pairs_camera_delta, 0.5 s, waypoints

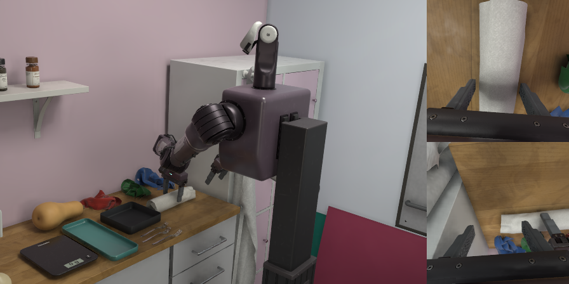R 6 159 2010, -43 72 54, -64 18 -75, 80. L -177 229 2010, -14 93 34, -76 -32 57, 74. Base. Camera 1708, 6 -96 -27

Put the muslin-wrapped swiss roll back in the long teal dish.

R: position x=+0 y=+0 z=+0 | L: position x=-3 y=+22 z=+9 rotation rx=+0.1 ry=+0.0 rz=+0.0 | base forward=+0 left=+0 turn_left=+0.0
